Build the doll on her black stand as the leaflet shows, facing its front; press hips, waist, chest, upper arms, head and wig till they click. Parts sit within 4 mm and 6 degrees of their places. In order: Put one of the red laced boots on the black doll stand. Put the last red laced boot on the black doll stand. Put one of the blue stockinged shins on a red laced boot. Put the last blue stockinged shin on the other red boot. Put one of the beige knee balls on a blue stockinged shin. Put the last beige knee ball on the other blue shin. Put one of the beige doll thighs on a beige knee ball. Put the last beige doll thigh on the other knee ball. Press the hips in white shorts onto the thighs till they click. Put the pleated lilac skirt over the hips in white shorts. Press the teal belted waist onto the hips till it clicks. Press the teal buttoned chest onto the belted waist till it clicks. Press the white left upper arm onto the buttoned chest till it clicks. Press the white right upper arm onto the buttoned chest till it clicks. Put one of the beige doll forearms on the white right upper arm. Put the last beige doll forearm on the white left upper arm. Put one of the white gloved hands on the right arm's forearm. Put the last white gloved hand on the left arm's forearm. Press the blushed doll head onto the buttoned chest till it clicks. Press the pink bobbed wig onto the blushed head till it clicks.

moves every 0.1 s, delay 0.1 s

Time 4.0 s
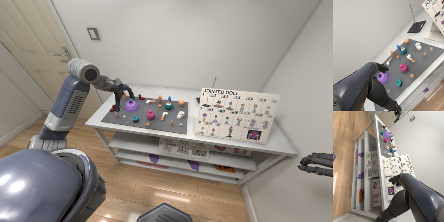C542 R614588270527594521439500579096t515488623i521606624m504606625r487607622l472604602e613596191 L447588364500600500462500407096t515511623i523394624m506394625r490460566l479462562e397589298

L469498519
L461500524500499500500
L457501526501496500500e496493498
L457502526501493500500e496491499
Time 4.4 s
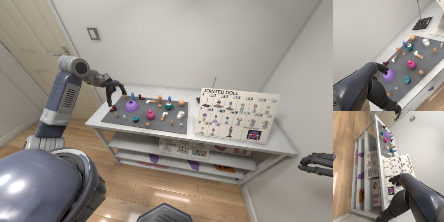C542 R614588270527594521439500579096t515488623i521606624m504606625r487607622l472604602e613596190 L431588375500600500465500406096t515511623i523394624m506395625r490460566l479462560e396587298

L457503526501490501500e498492502
L459504525501488501500e499492504
L465505522500487500500
L472505517500488500500
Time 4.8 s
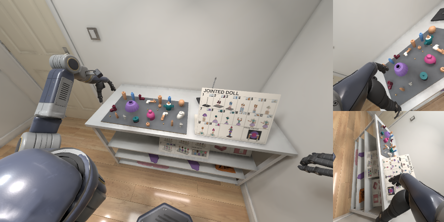C542 R614588270527594521439500579096t515488623i521606624m504606625r487607622l472604602e613596191 L414590386500600499481499402096t515511623i523394624m506395625r490460566l479462560e395583299

L482504511501491501500
R500500499 L490503505501493501500
L496501501
hold
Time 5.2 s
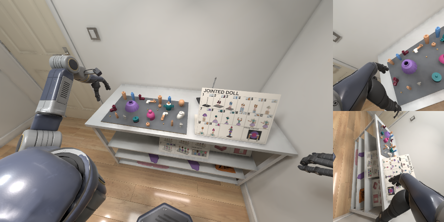C542 R614588270527594521439500579096t515488623i521606624m504606625r487607622l472604602e613596191 L408592390500600500491500400096t515511623i523394624m506395625r490460566l479462560e396582300

hold
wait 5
L501499498
hold
hold
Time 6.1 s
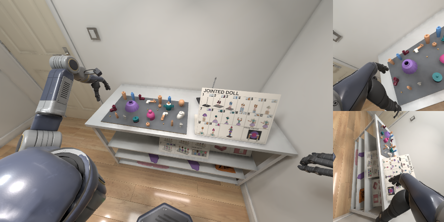C542 R614588270527594521439500579096t515488623i521606624m504606625r487607622l472604602e613596191 L408592390500600500491500400096t515511623i523394624m506395625r490460566l479462560e396583300

hold
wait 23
L496505505500498498500t500491501i501507501m500504500
L492512511500495497500t500483501i501515501m500512500
L490519515500492494500t500484501i500514501m500512500
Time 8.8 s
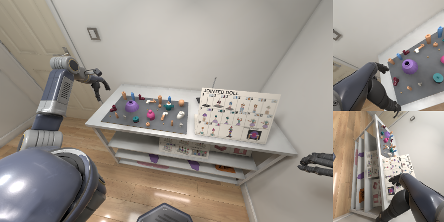C542 R614588270527594521439500579096t515488623i521606624m504606625r487607622l472604602e613596191 L407594392502600500495500400087t515503624i524402626m506399625r490460566l479462560e396583301

L490524517500489492500t500487500i500511500m500512500
L488528518501487491500t500486500i500511500m500512500
L487529519502486490500t500486500i500511500m500512500e507510503
L487530519502485490500t500489500i500511500m500512500e507509503
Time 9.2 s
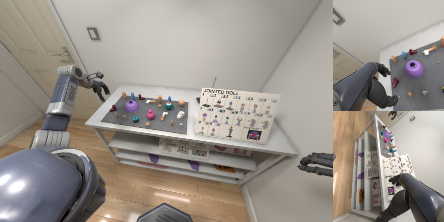C542 R614588270527594521439500579096t515488623i521606624m504606625r487607622l472604602e613596190 L402607401517599502514500401053t515485624i524418626m506416625r490460566l479462560e400587303

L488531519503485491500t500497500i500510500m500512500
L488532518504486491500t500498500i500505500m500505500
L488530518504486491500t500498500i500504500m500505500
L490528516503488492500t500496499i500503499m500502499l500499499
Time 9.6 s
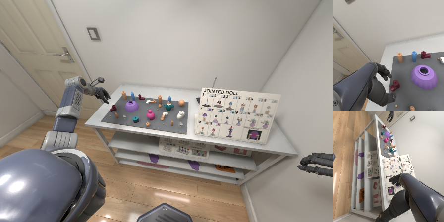C542 R614588270527594521439500579096t515488623i521606624m504606625r487607622l472604602e613596190 L397621410530595511535500406039t515480624i524426626m506425625r490460566l479462560e404592305

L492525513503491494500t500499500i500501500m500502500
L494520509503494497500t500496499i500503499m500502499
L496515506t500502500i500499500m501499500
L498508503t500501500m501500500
